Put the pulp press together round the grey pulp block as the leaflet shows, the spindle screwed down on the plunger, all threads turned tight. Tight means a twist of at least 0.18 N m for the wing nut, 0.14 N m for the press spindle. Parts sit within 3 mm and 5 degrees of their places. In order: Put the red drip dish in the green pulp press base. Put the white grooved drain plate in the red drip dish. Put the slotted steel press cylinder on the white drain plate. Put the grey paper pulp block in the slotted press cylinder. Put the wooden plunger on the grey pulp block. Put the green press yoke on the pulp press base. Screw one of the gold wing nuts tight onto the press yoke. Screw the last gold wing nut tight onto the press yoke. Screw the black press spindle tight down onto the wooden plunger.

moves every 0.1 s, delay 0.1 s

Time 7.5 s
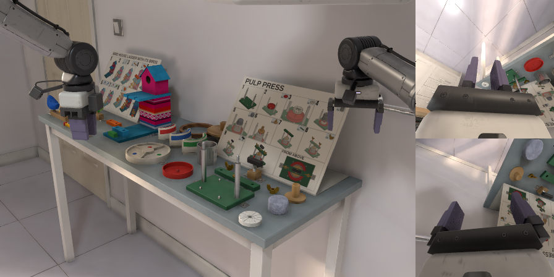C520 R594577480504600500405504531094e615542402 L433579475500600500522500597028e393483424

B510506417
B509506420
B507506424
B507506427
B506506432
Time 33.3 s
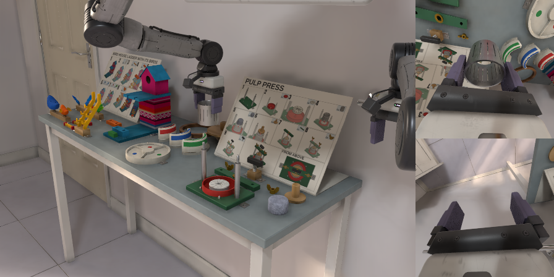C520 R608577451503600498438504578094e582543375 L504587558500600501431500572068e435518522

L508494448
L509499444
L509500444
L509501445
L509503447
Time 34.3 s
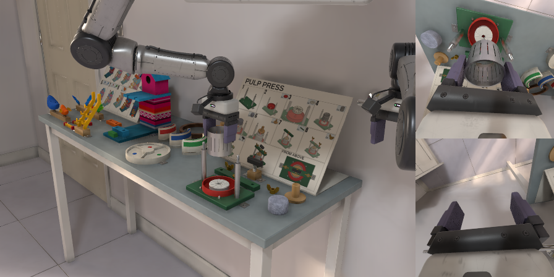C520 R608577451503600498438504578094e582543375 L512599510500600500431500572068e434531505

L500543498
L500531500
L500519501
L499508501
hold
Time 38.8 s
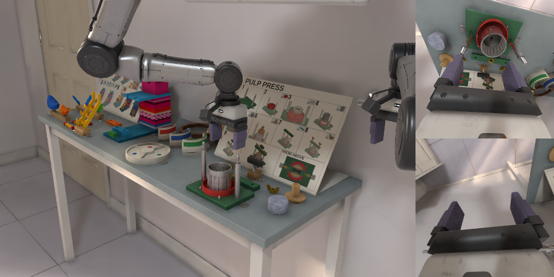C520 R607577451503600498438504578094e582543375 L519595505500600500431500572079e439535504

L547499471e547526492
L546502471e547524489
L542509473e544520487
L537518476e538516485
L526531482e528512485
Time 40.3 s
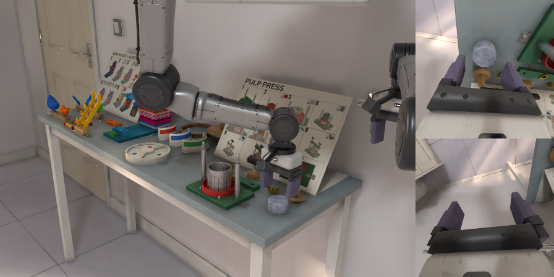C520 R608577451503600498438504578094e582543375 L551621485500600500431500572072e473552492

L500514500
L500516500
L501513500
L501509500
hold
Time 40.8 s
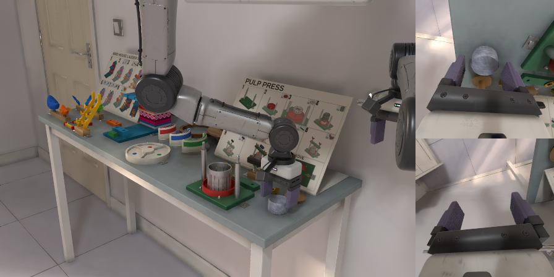C520 R608577451503600498438504578094e582543375 L552628485500600500431500572072e475553490

hold
L500500500
L499500500500500500477
hold
L500500500
hold
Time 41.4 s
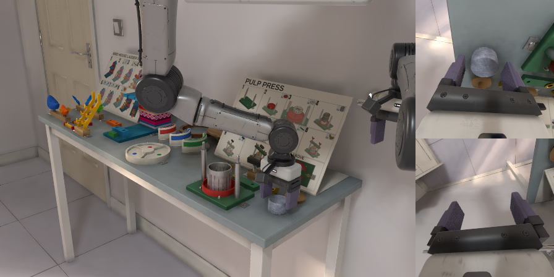C520 R608577451503600498438504578094e582543375 L551629485500600500431500572072e475553490

hold
hold
hold
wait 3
L500493500
L500485500
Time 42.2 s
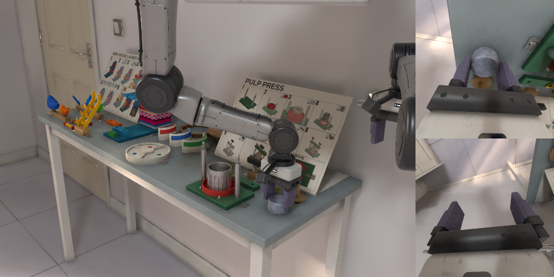C520 R608577451503600498438504578094e582543375 L551629485500600500431500572053e475553490

L500471501
L500458501e492495511
L500448500e492494513
L499445501e494494512
L495446503e493494512
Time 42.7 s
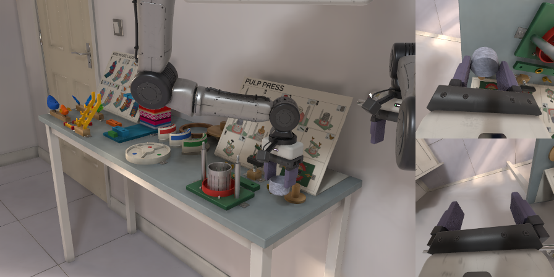C520 R608577451503600498438504578094e582542375 L551608485501600500431500573053e470551495

L488451508
L476463515
L465476522
L457488527
L454496530
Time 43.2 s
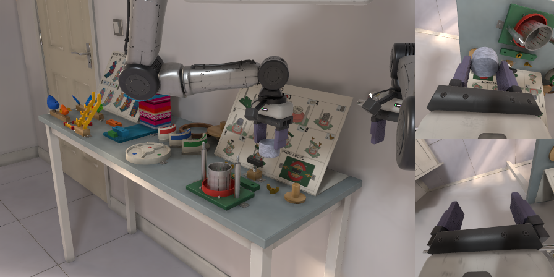C520 R608577451503600498438504578094e582542375 L542589491501600500431500572053e460546501

L452501531
L453503530
L459510526e463474507
L469519520
L482528512
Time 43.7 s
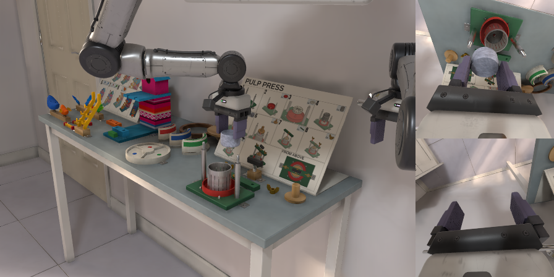C520 R607577451503600498438504578094e582543375 L518590506500600500431500572053e436533505

L493533504
L499528500
L500519499
L499509500500500501500
L500503500
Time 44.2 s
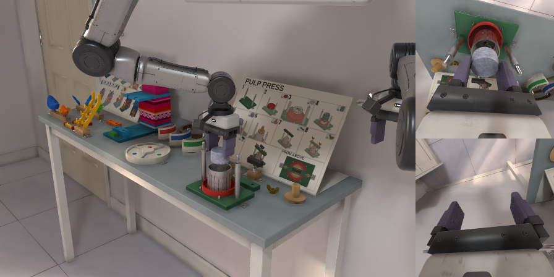C520 R608577451503600498438504578094e582543375 L513604509500600500431500572053e435533503

hold
hold
L500504500
L500508500
L500511500
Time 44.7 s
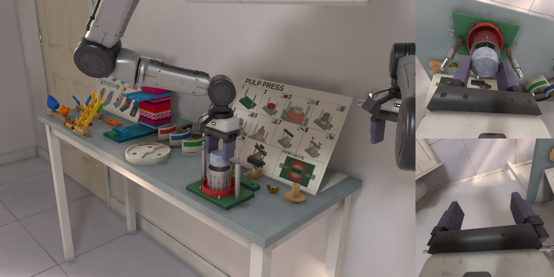C520 R608577451503600498438504578094e582543375 L513606509499600500431500572053e436534502

L500511500
L500512500
L500512500
L500511500
L500509500500500499500
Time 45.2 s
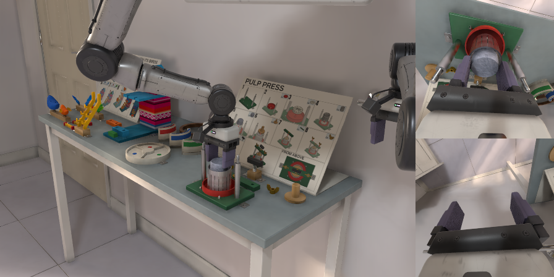C520 R608577451503600498438504578094e582543375 L513612509499600500431500572053e437536501

L500505500
hold
hold
L500500500
L500500500500500500510
L500500500500500500509
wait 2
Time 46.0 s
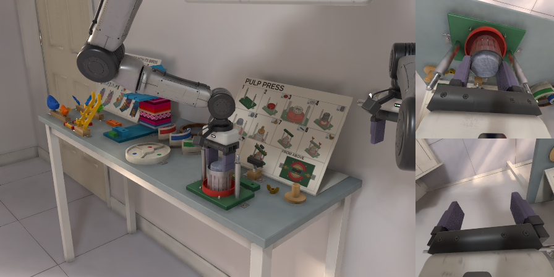C520 R608577451503600498438504578094e582543375 L513614509500600500431500572054e438536501

hold
hold
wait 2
L500494500
L500486500
L500473500
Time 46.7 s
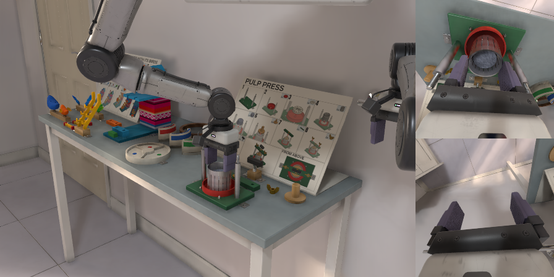C520 R608577451503600498438504578094e582543375 L513613509500600500431500572062e437536501

L501463500
L507462499
L516468497500500500478e509499510
L532478495
L545487493
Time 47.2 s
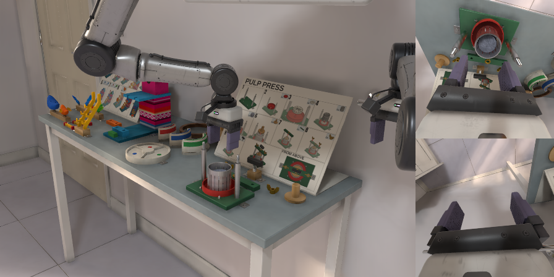C520 R607577451503600498438504578094e582543375 L516597509500600500431500572062e436533504

L553495491
L555498490
L555500491
L555501491e555514500
L552505492e553511499
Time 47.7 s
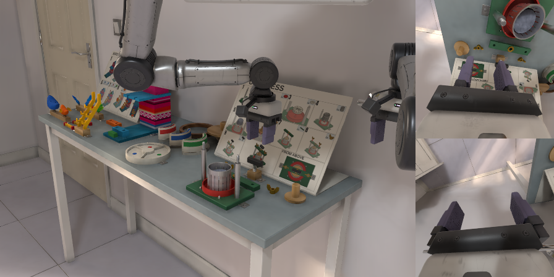C520 R608577451504600498438504578094e582543375 L543593505500600500431500572040e461544506

L548512493500500500500e548509495
L537525493e538508491
L525536495e527506489
L511543498e516505489
L503543499
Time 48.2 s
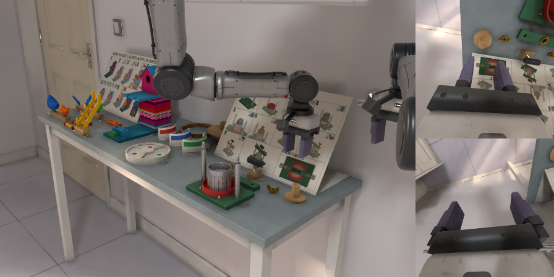C520 R608577451504600498438504578094e582543375 L565603502500600500431500572040e484549503

L500533500
L499521500
L499510500
hold
hold
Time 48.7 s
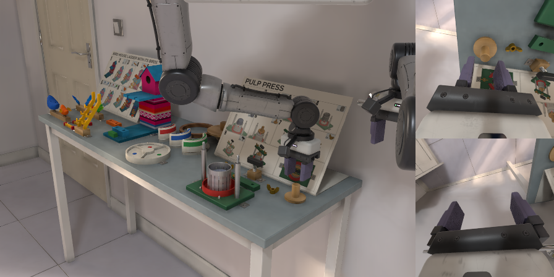C520 R608577451503600498438504578094e582543375 L566618501500600500431500572040e487550499

L500500501
L500501501
L500506501
L500512500
L500520500
L500524500
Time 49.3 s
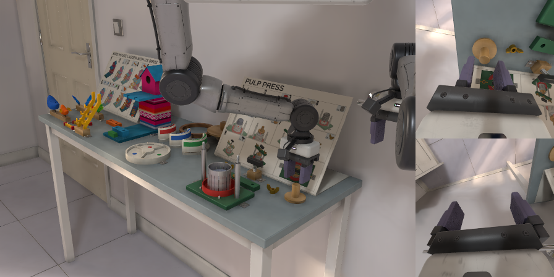C520 R608577451503600498438504578094e582543375 L566621502500600500431500572040e488550499

L500520500
L500514500
L499507500
hold
hold
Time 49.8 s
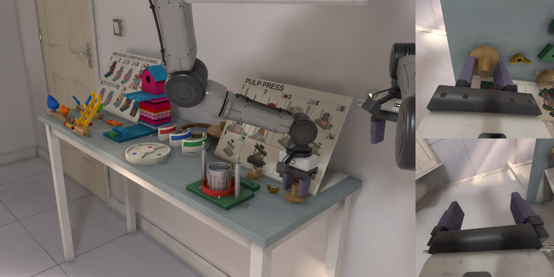C520 R608577451503600498438504578094e582543375 L566630502500600500431500572040e491551496

L500500500500500500470
hold
hold
hold
hold
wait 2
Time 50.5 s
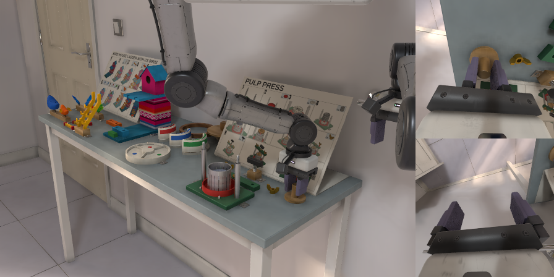C520 R608577451503600498438504578094e582543375 L566630502500600500431500572022e491551496

hold
hold
hold
L501493500
L501485500
L500472501
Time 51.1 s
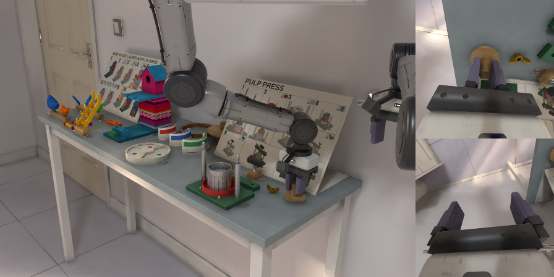C520 R608577451503600498438504578094e582543375 L566627501500600500431500572021e490551497

L499460501e488496513
L500451500e489494515
L499447501e491494514
L495447501e490494513
L488450502e486494513
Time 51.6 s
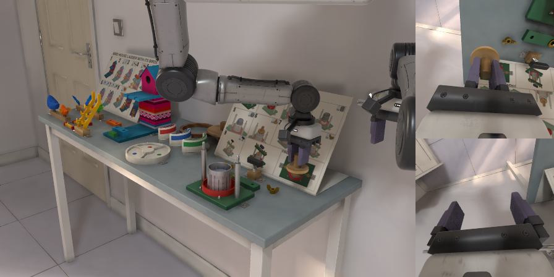C520 R608577451503600498438504578094e582542375 L566604502500600500431500572021e485549502

L476460504
L464474506
L453487507
L447495508
L444499509
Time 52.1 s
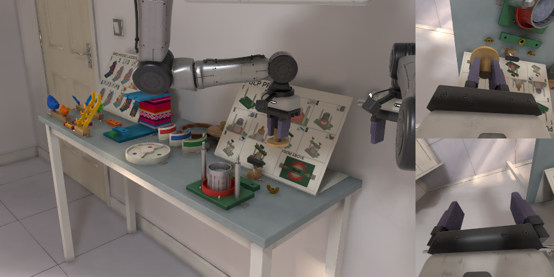C520 R608577451503600498438504578094e582543375 L548589504500600500431500572021e469545507

L444501510
L445502509e446476501
L447504509
L455511507
L466520505
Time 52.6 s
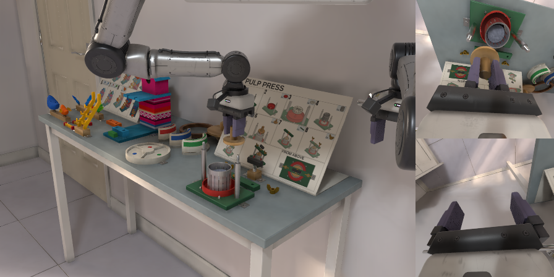C520 R607577451503600498438504578094e582542375 L519590508500600500431500572021e441535506

L482529503
L493533502
L500528500
L500518499
L500509500
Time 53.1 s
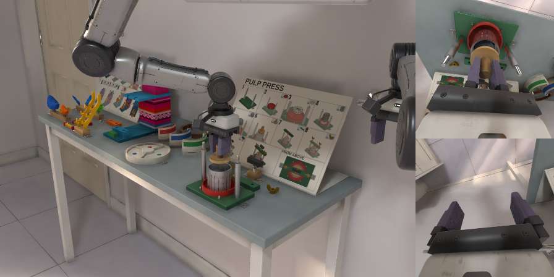C520 R608577451503600498438504578094e582542375 L513604509500600500431500572021e435533502

L500503500
hold
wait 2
L500502500
L500505500
L500506499
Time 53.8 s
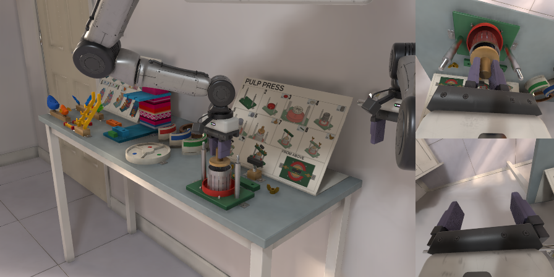C520 R608577451503600498438504578094e582542375 L512606509500600500431500572021e436534502

L500505499
L500505500
L500505501
L500505500
L500505500
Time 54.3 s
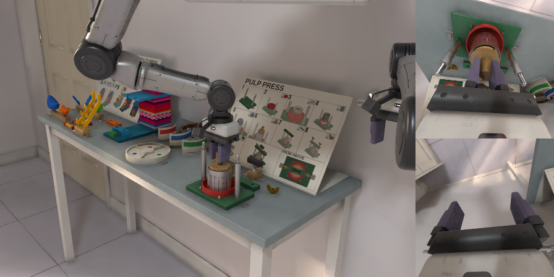C520 R608577451503600498438504578094e582542375 L513609509500600500431500572021e436535501

L500505500
L500505500
L500505500
L500505500
L500504500
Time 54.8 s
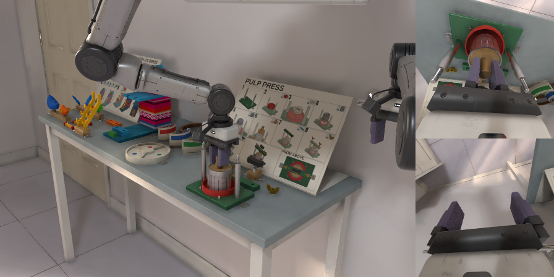C520 R608577451503600498438504578094e582542375 L512612509500600500431500572021e437536500

L500504500
L500504500
L500503500
L500500500
hold
hold
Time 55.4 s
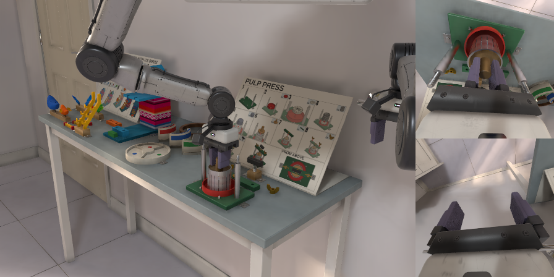C520 R608577451503600498438504578094e582542375 L512613509500600500431500572021e437536500

hold
hold
hold
L500500500500500500513
hold
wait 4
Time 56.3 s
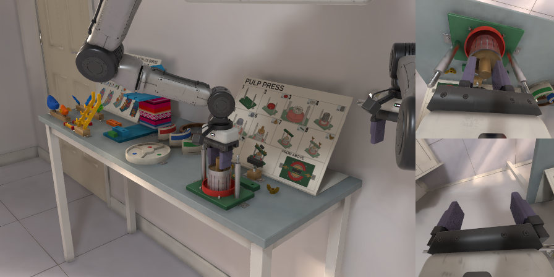C520 R608577451503600498438504578094e582542375 L512613509500600500431500572034e437536500

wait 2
L500493500
L500486500500501500500
L500478501500506500500
L501474501500512500500
L504478506500517500500
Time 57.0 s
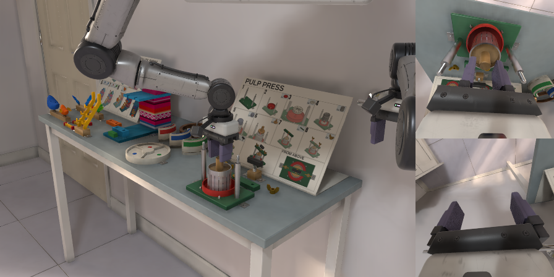C520 R608577451503600498438504578094e582542375 L513606509500600500435500576034e436534501

L508487512500521500510
L514496520500528500500
L518503525500536501500
L522511531500544500500
L524519534500548500500
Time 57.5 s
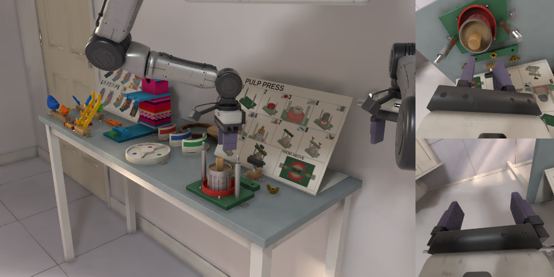C520 R608577451503600498438504578094e582542375 L519603519500600500482500598042e440531511

L519528528500549500500
L513535518500548500500
L506537508500542500500
L503533504500534500500e521502507
L501524501500524500500
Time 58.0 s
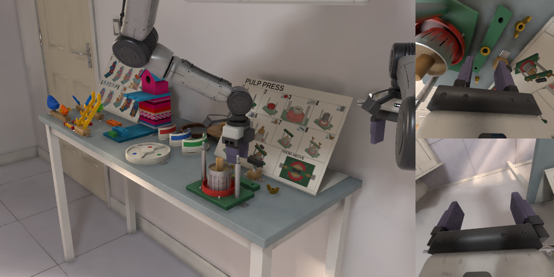C520 R608577451504600498438504578094e582542375 L526620529500600500561500580044e456531522

L499515501500514500500
L499507499500506500500
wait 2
L500500500500500500500
hold
L500501500
L499505500
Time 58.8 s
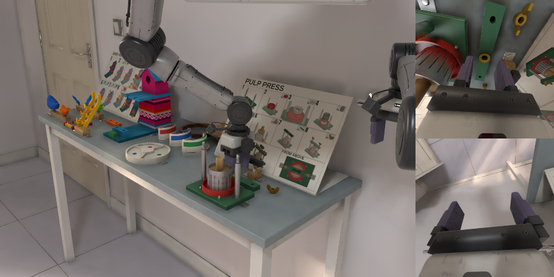C520 R608577451503600498438504578094e582542375 L526625530500600500574500567044e460531523

L499510499
L500516499
L501519500
L500516500
L499511500
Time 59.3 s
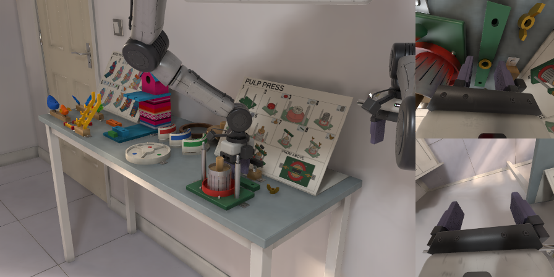C520 R608577451503600498438504578094e582542375 L526631529500600500574500567044e463534521

L500505500
L500502500
L500500500
L500500500500500500473
hold
hold
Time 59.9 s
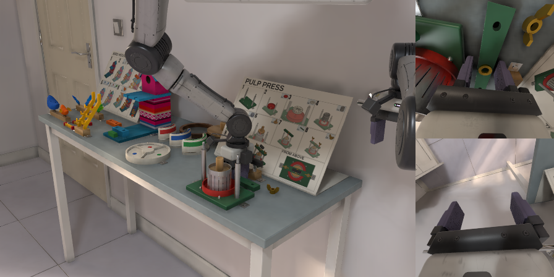C520 R608577451503600498438504578094e582542375 L526634529500600500574500567044e465535520

hold
hold
hold
hold
hold
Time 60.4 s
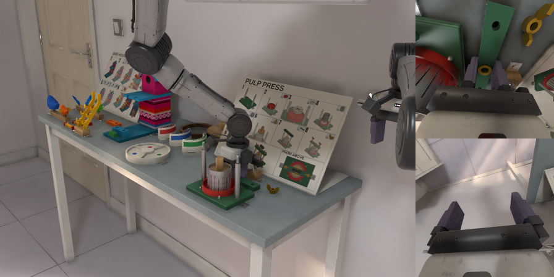C520 R608577451503600498438504578094e582542375 L526634529500600500574500567028e465535520

L500494500
L500487500
L499476501
L499466499
L495458494
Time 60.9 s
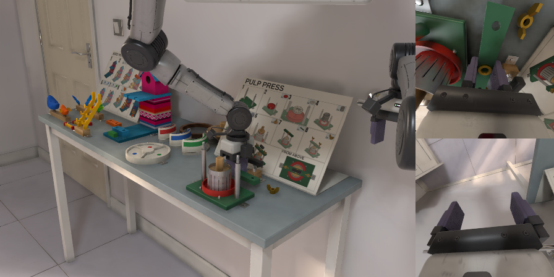C520 R608577451503600498438504578094e582542375 L526627529500600500574500567028e462533522

L491455488500499500500
L487456480
L485458476
L483459475500499500500e473483501
L482461475e475483500
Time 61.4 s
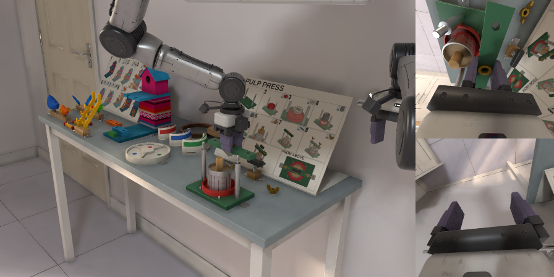C520 R608577451503600498438504578094e582542375 L520604520500600501574499568028e447525524

L483467476499499500500
L486475478
L490490484
L494505491
L498513496500499500500
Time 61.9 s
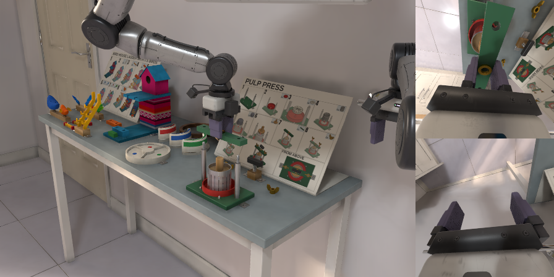C520 R607577451503600498438504578094e582542375 L513592510500600500573500569028e437519522

L500512499
L500507500
hold
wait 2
L500501500
L500503500
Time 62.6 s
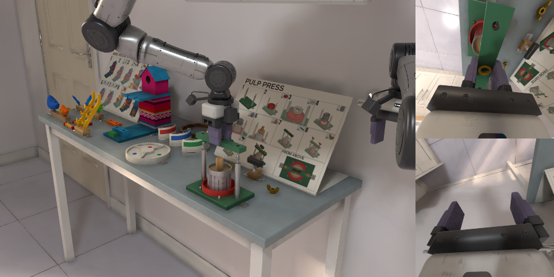C520 R608577451503600498438504578094e582542375 L513596509500600500572500569028e437520521

L500505500
L501505500
L500505500
L500505500
L500505500
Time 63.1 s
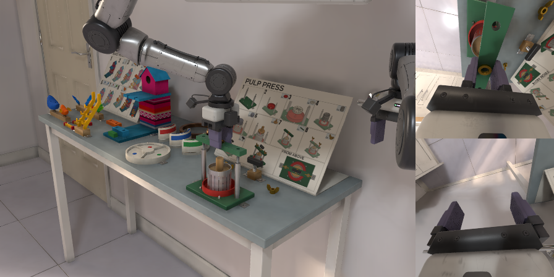C520 R608577451503600498438504578094e582542375 L513599509500600500572500569028e438521521

L500505500
L499505500
L499504500
L500504500
L500505501
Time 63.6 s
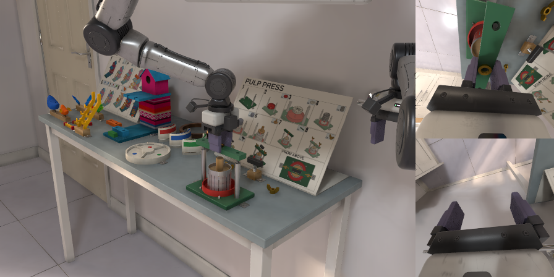C520 R608577451503600498438504578094e582542375 L513602509500600500572500569028e439523520

L500505501
L500504500
L500504500
L500505500
L500504500
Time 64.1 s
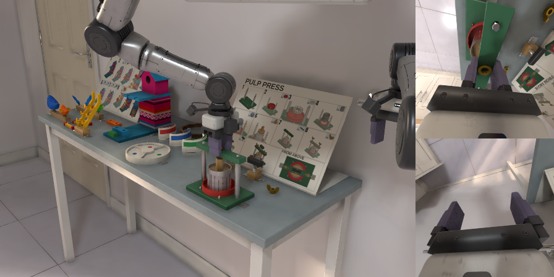C520 R608577451503600498438504578094e582542375 L513604509500600500572500569028e439523519

L500503500
L500499500
hold
hold
hold
